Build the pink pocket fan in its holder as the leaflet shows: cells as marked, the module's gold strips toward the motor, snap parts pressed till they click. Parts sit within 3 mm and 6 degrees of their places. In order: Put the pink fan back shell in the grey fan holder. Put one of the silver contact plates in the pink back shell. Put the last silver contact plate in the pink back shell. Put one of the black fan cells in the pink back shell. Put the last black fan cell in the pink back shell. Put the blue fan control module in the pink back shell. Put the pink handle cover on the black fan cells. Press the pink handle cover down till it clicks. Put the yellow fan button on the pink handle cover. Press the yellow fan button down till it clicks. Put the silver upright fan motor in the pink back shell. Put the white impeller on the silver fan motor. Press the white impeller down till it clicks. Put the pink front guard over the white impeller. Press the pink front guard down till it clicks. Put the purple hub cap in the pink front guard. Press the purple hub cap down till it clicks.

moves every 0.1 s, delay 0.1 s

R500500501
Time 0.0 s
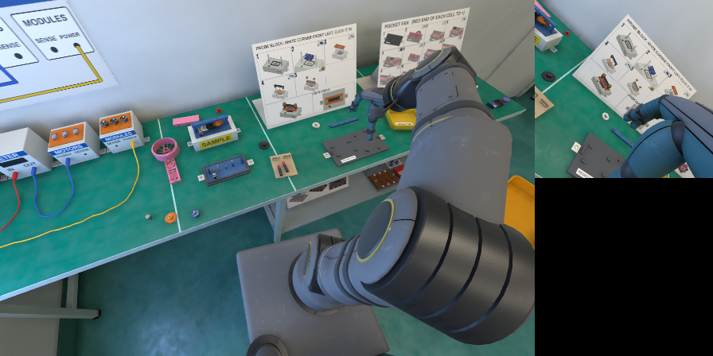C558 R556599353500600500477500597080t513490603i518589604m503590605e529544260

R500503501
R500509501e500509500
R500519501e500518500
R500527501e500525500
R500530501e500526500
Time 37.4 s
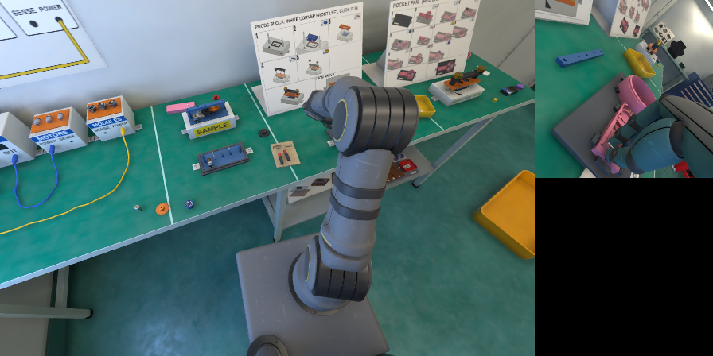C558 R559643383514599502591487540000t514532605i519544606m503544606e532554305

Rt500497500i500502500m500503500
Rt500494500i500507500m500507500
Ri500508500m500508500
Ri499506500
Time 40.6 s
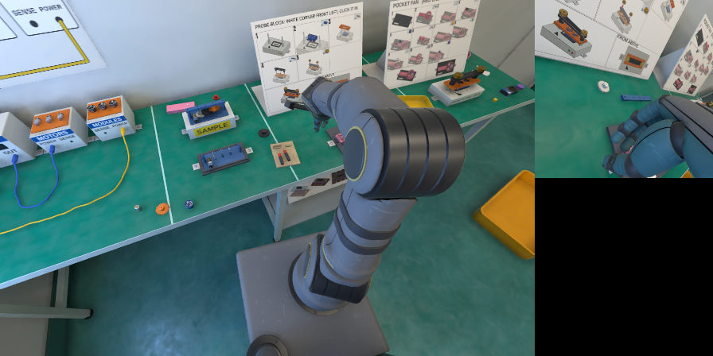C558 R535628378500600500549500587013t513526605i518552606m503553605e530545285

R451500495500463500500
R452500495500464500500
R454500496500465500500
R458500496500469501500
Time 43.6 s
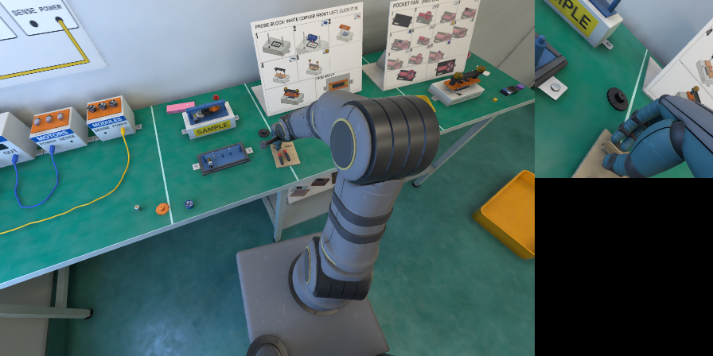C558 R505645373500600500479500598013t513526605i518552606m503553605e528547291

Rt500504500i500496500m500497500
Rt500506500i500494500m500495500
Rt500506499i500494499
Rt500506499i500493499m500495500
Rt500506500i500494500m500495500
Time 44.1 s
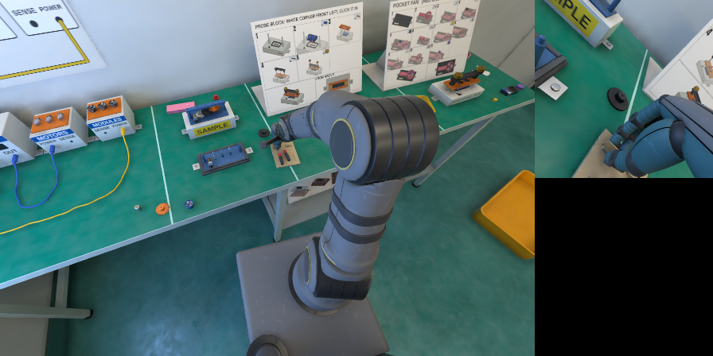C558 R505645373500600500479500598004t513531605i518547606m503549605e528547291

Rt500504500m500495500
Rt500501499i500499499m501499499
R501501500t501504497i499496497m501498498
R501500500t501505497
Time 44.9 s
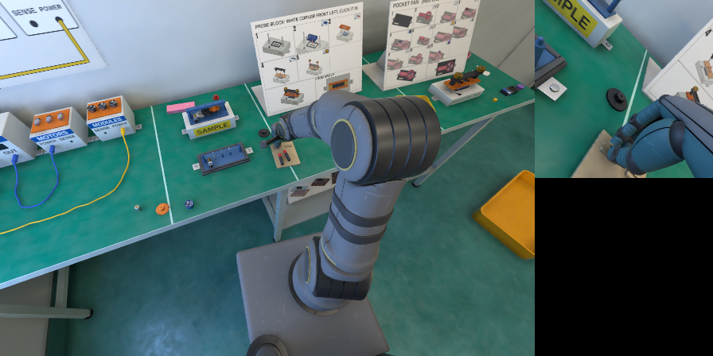C558 R505644373500600500479500598000t513534604i517544605m504545605e528547290

R501467501t501506498
R501463500
R500467500
R499476500
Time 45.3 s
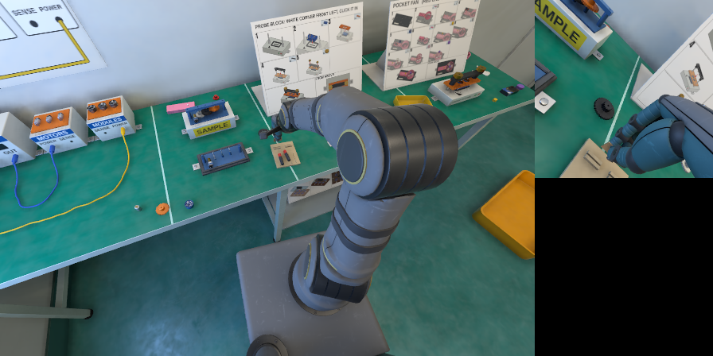C558 R505634373500600500479500598000t513534604i517544605m503545605e528545284

R500487501
hold
hold
hold
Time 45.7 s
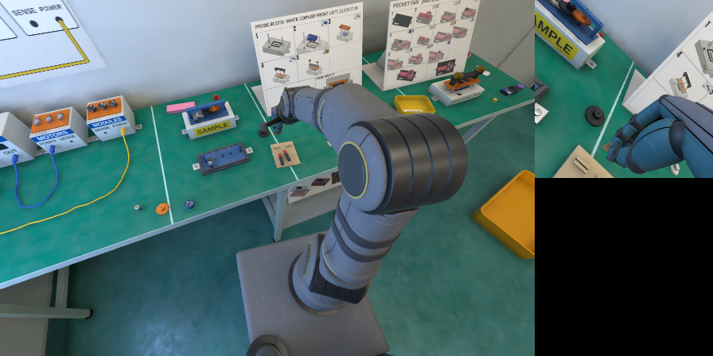C558 R505628373500600500479500598000t513534604i517544605m503545605e528544281

R500500500
R501500500
R507500502501504500500
R516500504501509499500
R530500507502519498500
R543500509502527497500
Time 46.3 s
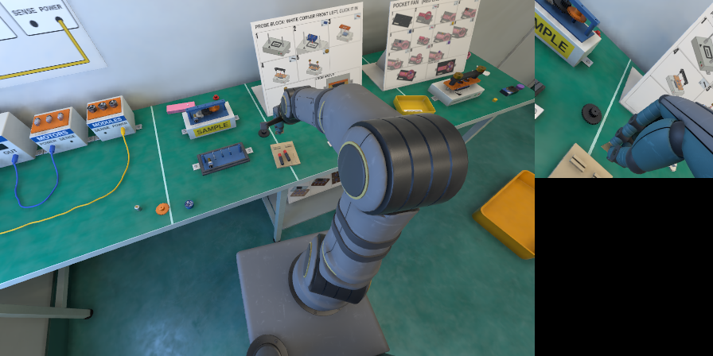C558 R507628374500600500483500598000t513534604i517544605m503545605e528544281

R554499511502534496500
R560499513502537495500t500505498m500498499
R562499514501539494500
R563499514501539494500e509505523
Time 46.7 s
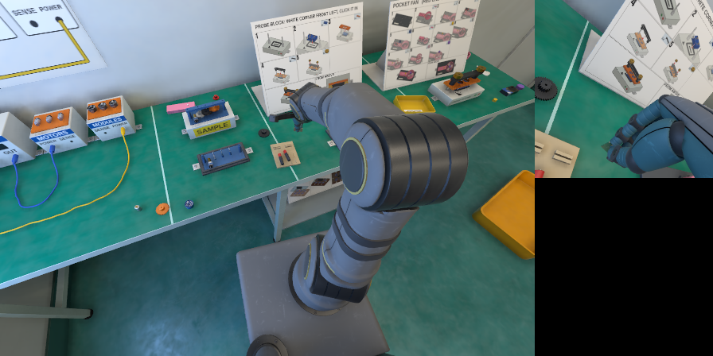C558 R523628377505600501518498598000t513534604i517544605m503545605e528545282

R563500514500540494500
R564500514500540494500
R563500514499540493500
R562501514499539493500
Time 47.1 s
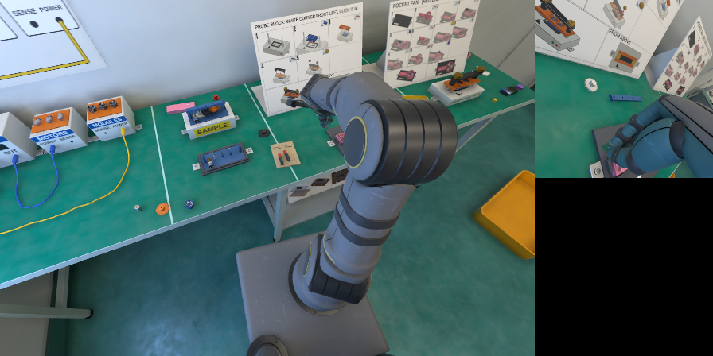C558 R545628382511599498561495579000t512534604i517544605m503545605e531547291

R558509513498536494500
R551518511498532496500
R534523508498521497500
R518522504499511498500
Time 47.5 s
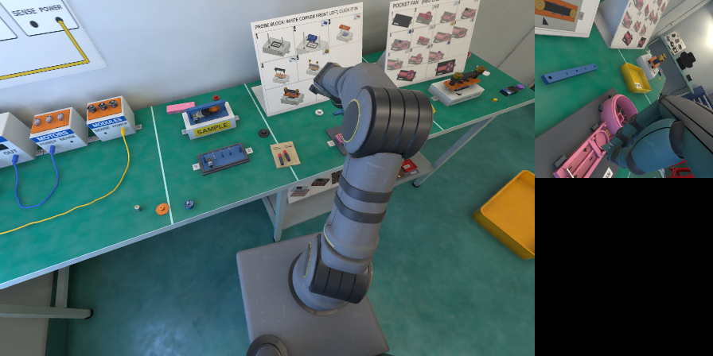C558 R565631386515598490588492546000t512534604i517544605m503545605e535554305

R506515501
hold
R500502500
hold
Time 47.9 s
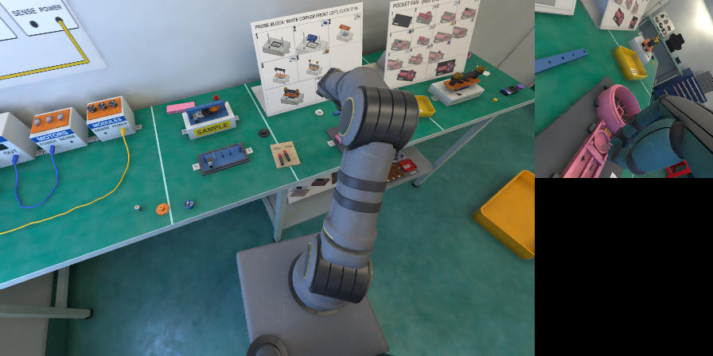C558 R570637387515598488592490537000t512534604i517544605m503545605e536558310

hold
hold
R500505500500501499500
R500510500501502498500
R500514500
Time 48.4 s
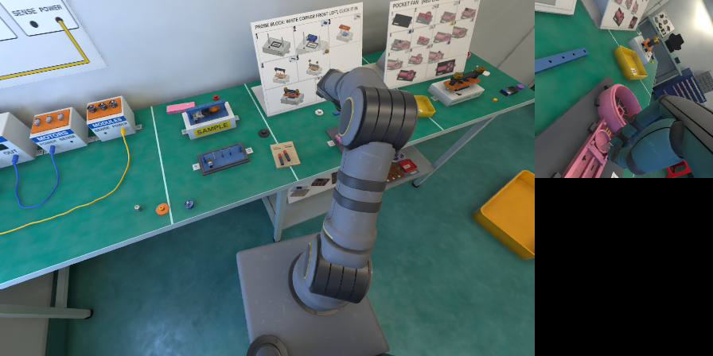C558 R570637387516598488592490537000t512534604i517544605m503545605e536558310

R499513500501502499500
R500510500
R500507500
R501504500i500497499m500497498
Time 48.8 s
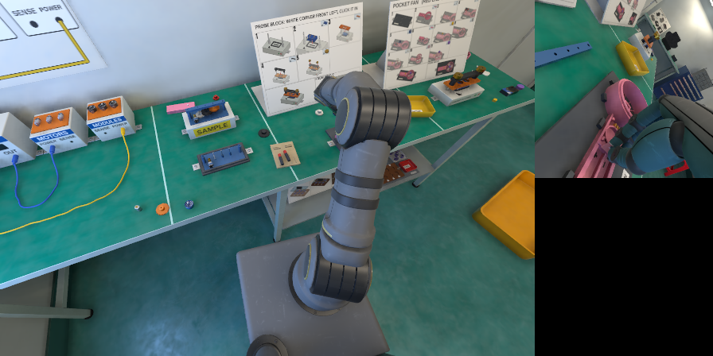C558 R570642387517598488593488535000t512534604i517544605m503545605e536560312

R501502500
R502501501
hold
R501500502
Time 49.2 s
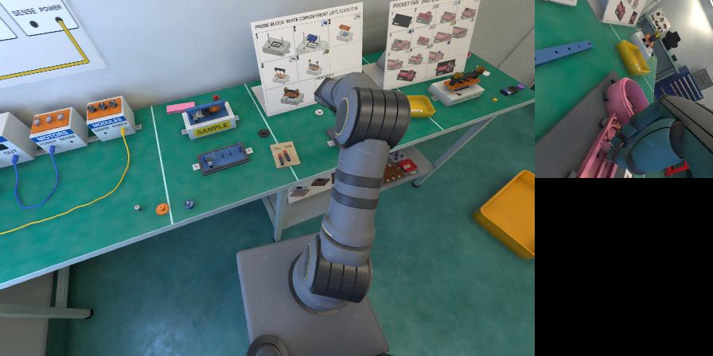C558 R570643387517598488593488535000t512534604i517544605m503544604e536560313

R500499502
R500500502
R500500502501500501500
R500501500504500502500
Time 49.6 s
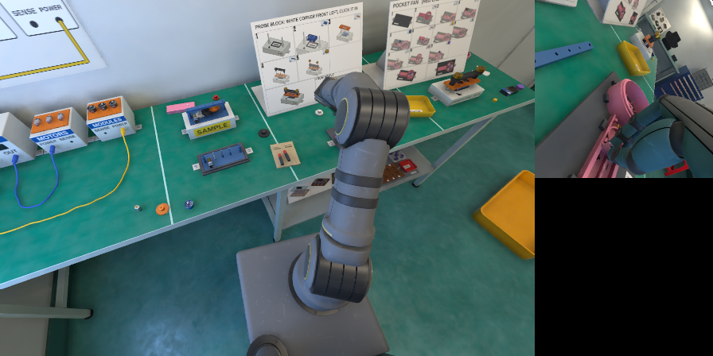C558 R570643388517598488593488535000t512534604i517544605m503544604e536561313

R501501499507500503500
R501501497510501504500
R501501497511502504500
R500501497508502503500i500496499m500499500
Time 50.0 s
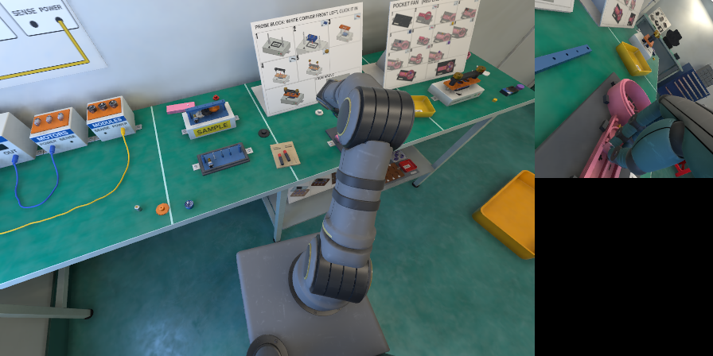C558 R570643388513599497594489533000t512534604i517544605m503544604e536559311

hold
hold
hold
Rt500504499i500497499
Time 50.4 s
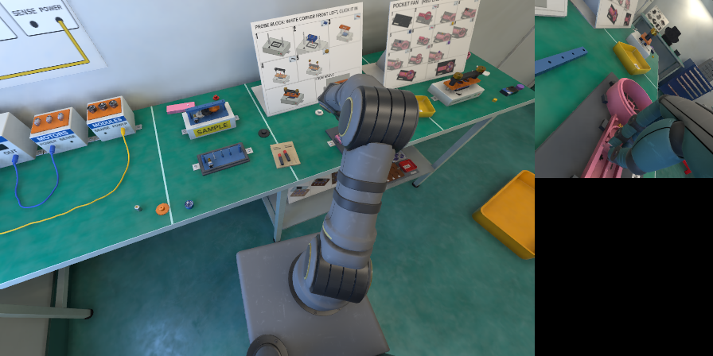C558 R570643387511599502594489531000t512534604i518544605m503545605e536558309

Rt500501500i500499500m500499500
Rt500499500i500501500m500501500
Rt500499500i500502500
Rt500498500i500503500m500502500
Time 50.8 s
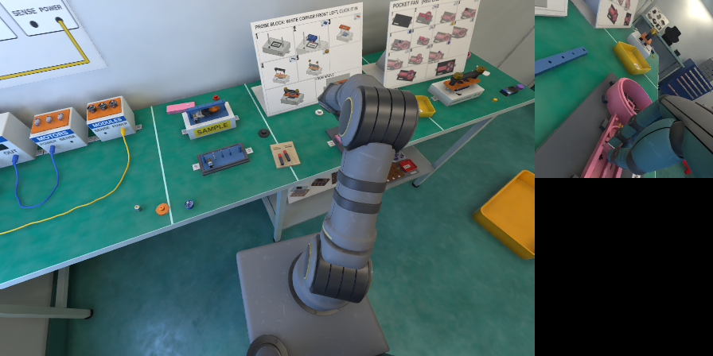C558 R570643387511599502594489531000t512533604i518544606m503545605e536558309

Rt500498500i500503500m500503500
Rt500495500i500507500m500505500
Rm500505500
hold
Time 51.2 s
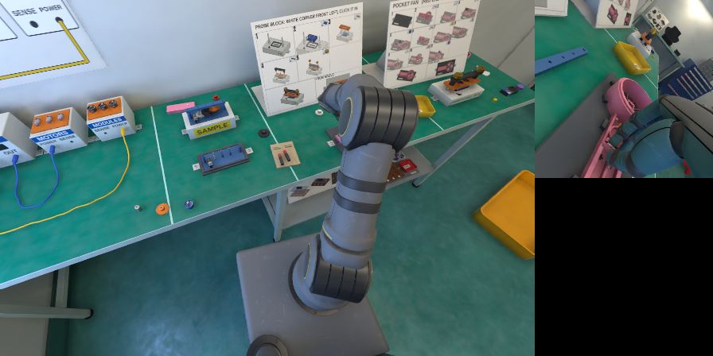C558 R570643387511599502594489531006t512530604i518549605m503549605e536558309

Rt501498500
hold
R500497500
R501493500t500499500
R501483500
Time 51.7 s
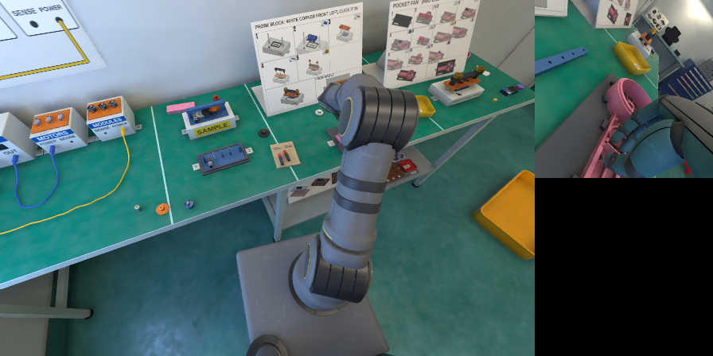C558 R570643387511599502594489531012t513527604i518552606m503552605e536558309

R501475500500500501500e504493488
R502468497499500505500
R503467494499500509500
R504473494498500509500
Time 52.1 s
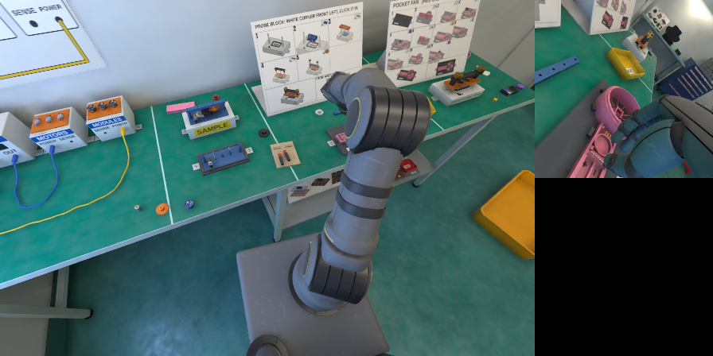C558 R571634387508600501595492531013t513526604i518552606m503552605e537555306

R503482495499500507500
R502491498499500504500
hold
R500499500
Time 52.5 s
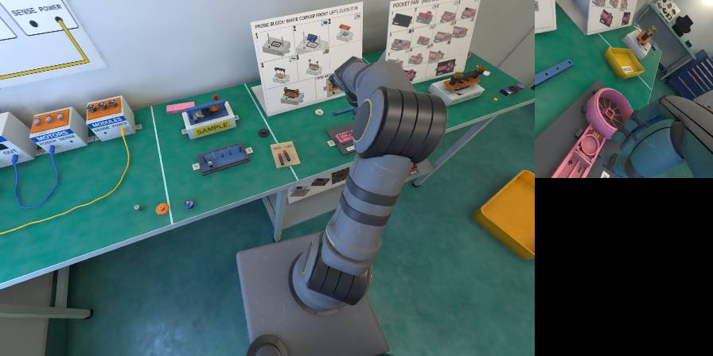C558 R571628385500600500595500531013t513526604i518552606m503552605e538553302

R500500500
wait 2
Rt500496501i500505501m501498498
Rt500485502i499517502m501488488
Rt500472501i497529500m502483472
Rt500468498i496531497m501489466
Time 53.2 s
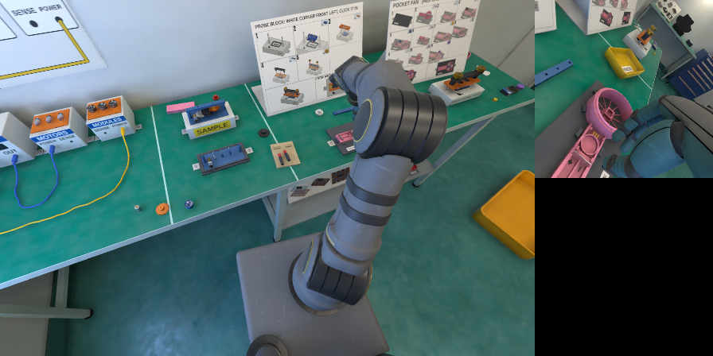C558 R571628385500600500595500531017t513523605i518558607m504548602e538553301

Rt500475497i495522496m501495472
Ri497511497
hold
Rm500500496
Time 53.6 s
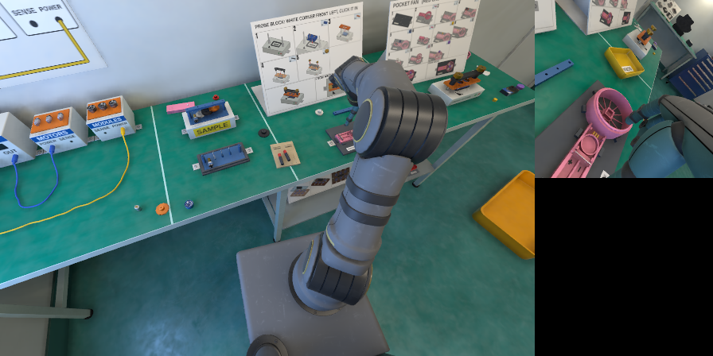C558 R571628385500600500595500531058t512491604i513588604m505536567e538553301

Rm500501497
R498500499t500508501i500491500
R493500497t500511497i500485492
R484500493t500512494i500483488
